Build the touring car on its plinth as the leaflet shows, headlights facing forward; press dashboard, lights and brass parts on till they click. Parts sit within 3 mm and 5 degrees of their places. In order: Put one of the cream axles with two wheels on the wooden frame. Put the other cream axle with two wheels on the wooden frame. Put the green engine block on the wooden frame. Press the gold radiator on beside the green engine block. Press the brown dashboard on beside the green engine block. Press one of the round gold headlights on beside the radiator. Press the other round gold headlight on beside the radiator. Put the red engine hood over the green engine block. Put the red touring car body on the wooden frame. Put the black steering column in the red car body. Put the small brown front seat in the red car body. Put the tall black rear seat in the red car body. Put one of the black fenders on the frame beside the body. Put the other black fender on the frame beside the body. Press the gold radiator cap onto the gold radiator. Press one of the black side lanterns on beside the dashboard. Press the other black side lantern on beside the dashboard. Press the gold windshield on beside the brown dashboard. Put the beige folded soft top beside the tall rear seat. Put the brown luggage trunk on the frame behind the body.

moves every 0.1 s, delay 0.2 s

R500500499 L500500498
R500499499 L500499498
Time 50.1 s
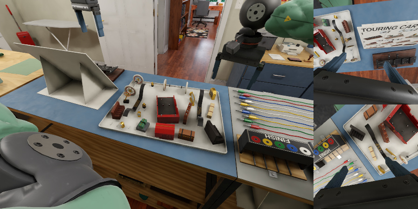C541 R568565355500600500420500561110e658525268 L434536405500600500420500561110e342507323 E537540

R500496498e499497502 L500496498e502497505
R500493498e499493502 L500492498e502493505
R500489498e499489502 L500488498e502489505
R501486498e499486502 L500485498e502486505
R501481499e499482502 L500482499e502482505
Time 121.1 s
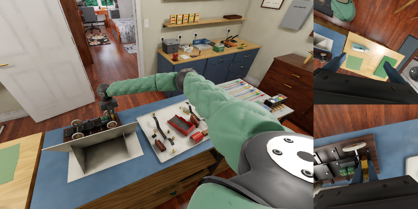C542 R422678419500600499590500544014e541588392 L309535221500600500417500445110e357506107 E466541

hold
hold
R502513500
R502515499
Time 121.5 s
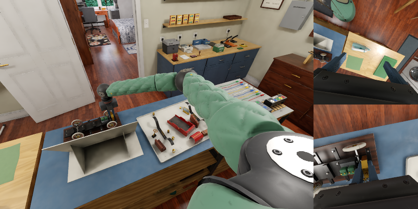C542 R421678420500600499590500544014e540588393 L309535222500600500417500445110e356506108 E466541

hold
R502514500
hold
hold
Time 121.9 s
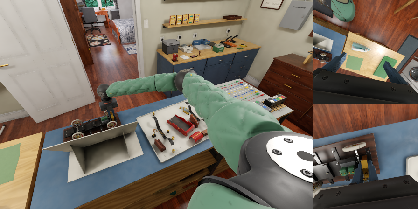C542 R421678420500600499590500544014e540589393 L309535223500600500417500445110e356506109 E466541

R502507500
R502501500
R502499500
R502497500
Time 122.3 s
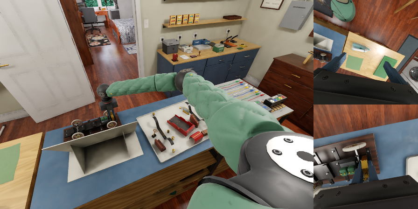C542 R421678420500600499590500544014e540588393 L309535223500600500417500445110e356506109 E466541

hold
hold
hold
hold
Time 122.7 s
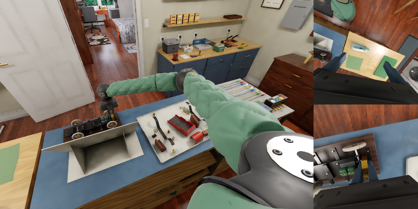C542 R422678419500600499590500544014e542588392 L309534222501600499417500445110e357506107 E466541

R501498500500500500510
R502498500500500500505
hold
hold
hold
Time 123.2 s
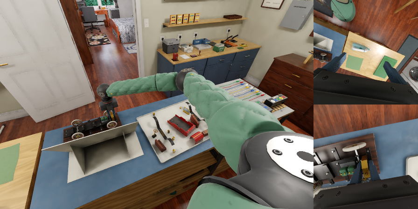C542 R422678419500600500590500544024e542588392 L310534221500600500417500445110e358506106 E466541

hold
hold
R501486499
R502473499
R506465500500498501500
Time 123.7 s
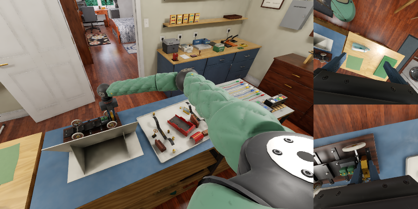C542 R422677419500600499590500544019e542588392 L309535221500600500417500445110e357506106 E466541

R516468500500496500500
R535476499500491500500
R553486499500486500500
R569496499500482500500
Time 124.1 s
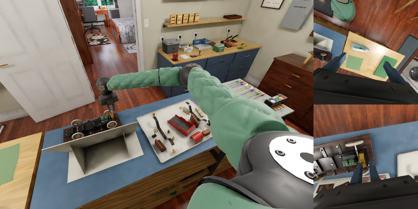C542 R426664419500600500588500548019e547582393 L310535221500600500417500445110e358506106 E466541

R572502498499481500540
R573505498499481500540e559494492
R572505498500480500540e556491490
R571504498500480500540
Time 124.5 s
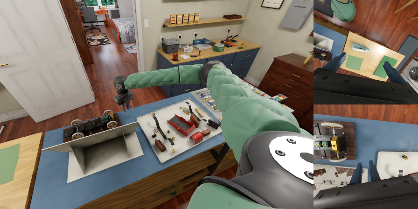C542 R453663418500600500573500569032e571578393 L309534221500600500417500445110e357506106 E466541

R571504498500481499540
R573505498500481499528
R572504498499481500500
R573505498499481500500
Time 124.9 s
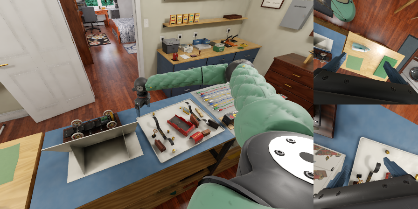C542 R483665417500600500550499587109e597574386 L309535221501600500417500445110e356506106 E466541

R573505499500480500500e550487474
R571505499500480500500
R572504499500480500500
R572505497499481500500
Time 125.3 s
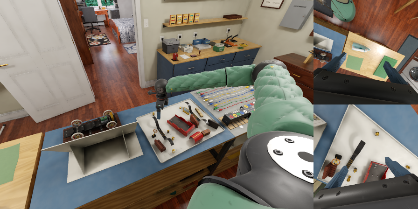C542 R513668416500600500523500597110e621570375 L308535221500600500417500445110e356506107 E466541

R574504498500481500500
R572504498500481499500
R568505498500481499500
R560507498500483500500
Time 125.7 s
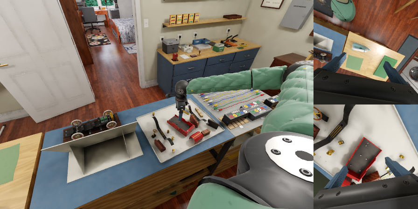C542 R543670416500600500495500600110e641564360 L308535222500600500417500445110e355506107 E466541

R549510498500486500500
R534513499500491500500
R521513499500495500500
R509508500500497500500
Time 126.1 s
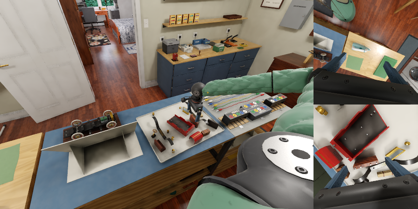C542 R566674415500600500472500596110e653559348 L308534222500600500417500445110e354507108 E466541

hold
hold
hold
R500498498
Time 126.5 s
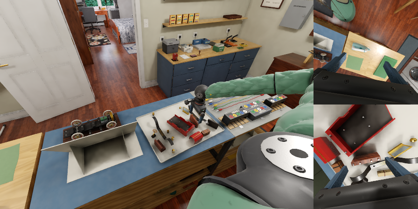C542 R570677415500600500468500595110e655559346 L308535222500600499417500445110e355506108 E466541

hold
hold
R499499498
hold
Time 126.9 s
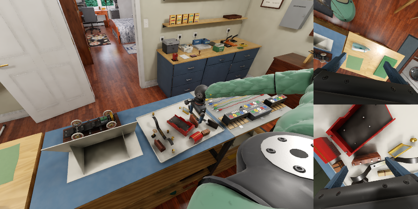C542 R570677415500600500469500595110e655559346 L308535222500600499417500445110e355506108 E466541

R499498499
hold
hold
R501507500
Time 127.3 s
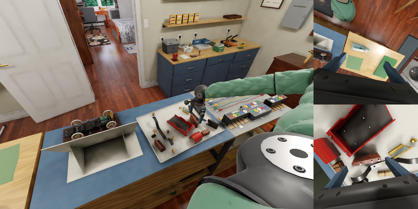C542 R570677415500600500469500595110e655559346 L308535222500600499417500445110e355506108 E466541

R501515500
R501522500
R501523500
R501518499
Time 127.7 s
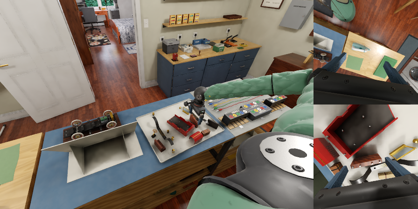C542 R570682415500600500469500595110e654560348 L308535222500600499417500445110e355506108 E466541

R501510499
R501504499
R500500499
hold
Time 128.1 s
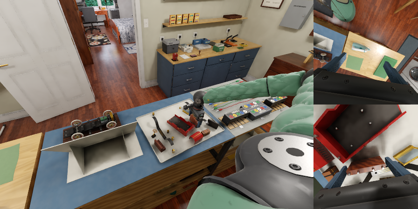C542 R570689415500600500469500595110e651562350 L308535222500600499417500445110e355506107 E466541

R500498499500500500474
hold
hold
hold
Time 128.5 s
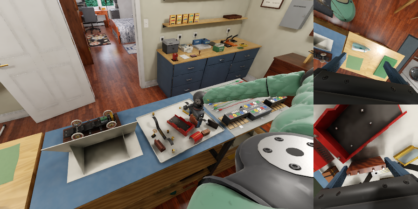C542 R570689416500600500469500595096e651562350 L308535222500600499417500445110e355506108 E466541

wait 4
R501499499
R501499500
hold
hold
hold
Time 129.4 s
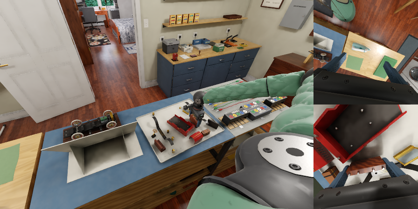C542 R570689416500600500469500595095e651562350 L308535222500600499417500445110e355506108 E466541

R500487499
R498475499
R496464498
R490461498
R476467497500499500500
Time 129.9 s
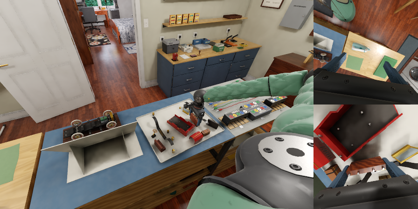C542 R570684415500600500469500595095e653561348 L308535222500600499417500445110e355506107 E466541

R460477498
R444485497500499499500e473510530
R437490497500499499500e466511535
R431490497500498500500e462511537
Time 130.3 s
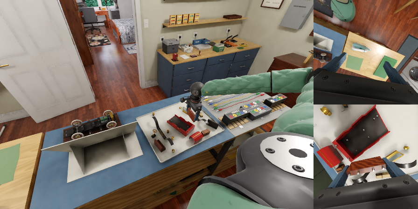C542 R560671415500600500468500595095e651560350 L308534222500600500417500445110e354506108 E466541

R432491495500498501500e459512536
R434490494500498501500e457510535
R434490494
R434491495500498500500
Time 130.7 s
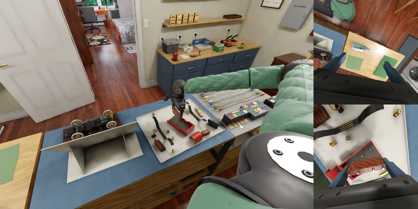C542 R533668414501600500466500594095e638564363 L308535222500600499417500445110e355506107 E466541

R433491496
R432491496500498500500
R433491496e443509528
R432490496501498501500e438506527
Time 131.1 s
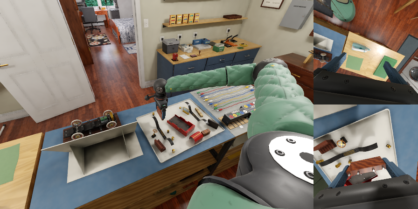C542 R504664412501600500463501593095e618569377 L308534222500600499417500445110e355506107 E466541

R435491496
R435491495500498501500
R434490496
R435490496500499500500
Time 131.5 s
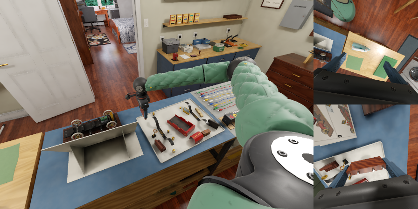C542 R476661411501600500461500592095e596572387 L309535221501600499417500445110e356506107 E466541

R434491496501499500500e431503512
R432491496501498500500
R435492497500498501500
R437496496500498501500
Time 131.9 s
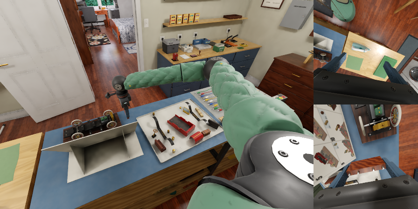C542 R447658409501600500460501591095e569574394 L309534221500600499417500445110e357506107 E466541

R439502496
R444511496501499500500
R449519497
R464525498500499501500
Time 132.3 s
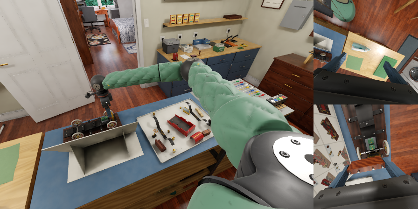C542 R420657408501600500457501590095e544576395 L309535221500600499417500445110e357506106 E466541

R479529499500499501500
R493527500
R500521500
R503511500
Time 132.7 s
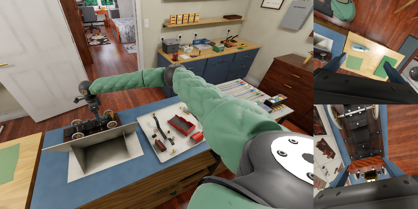C542 R403667407501600499456501590095e526582391 L310535221501600499417500445110e358506106 E466541

hold
hold
hold
hold
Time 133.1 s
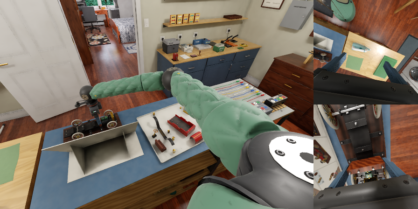C542 R403673407500600500456500590095e524585390 L310534221500600499417500445110e358506106 E466541

hold
R502498500
R503498500
hold
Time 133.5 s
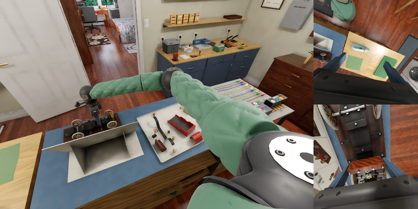C542 R403673407501600500456500590095e525585390 L310535221501600500417500445110e358506106 E466541

hold
hold
hold
R501499500
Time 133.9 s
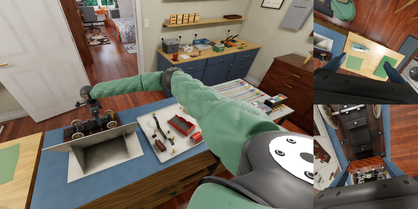C542 R403673407500600500456500590095e525585390 L310535221500600500417500445110e358506106 E466541

R502500500500500501500
R502502500
R502503500
R501504500
R502505500
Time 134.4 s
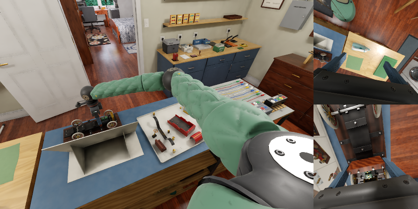C542 R403674408500600500456500590095e525586390 L310535221500600500417500445110e358506106 E466541

R502507500
R502507501
R502508501
R502510500
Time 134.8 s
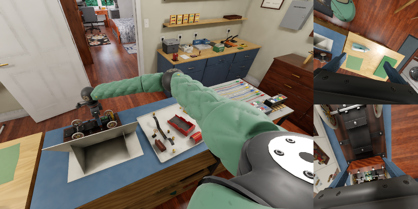C542 R403676408500600499456500590095e525587390 L310535222500600500417500445110e357506107 E466541

R502512500
R502514501
R503514501
hold
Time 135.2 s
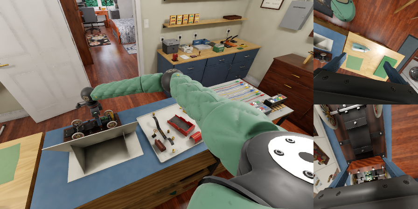C542 R402676408500600500456500590095e523587391 L309535222500600500417500445110e356506108 E466541

hold
R503507501
R503501501
R503498501
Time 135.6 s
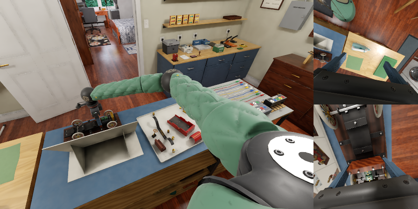C542 R402676409500600500456500590095e523588391 L309535223500600500417500445110e356506109 E466541

R502497501
hold
hold
hold
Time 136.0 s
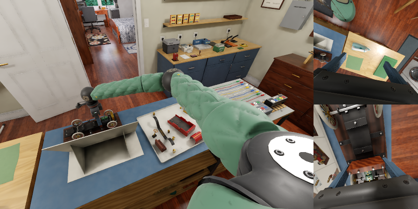C542 R403676407500600500456500590095e525587390 L310535222501600499417500445110e357506107 E466541

hold
R502497500500500500510
R502498500500500500507
hold
hold
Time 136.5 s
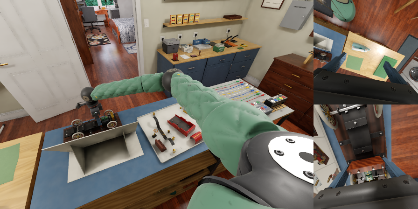C542 R403676408500600500456500590095e525587390 L310534221500600500417500445110e358506106 E466541

hold
hold
hold
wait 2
R502487500
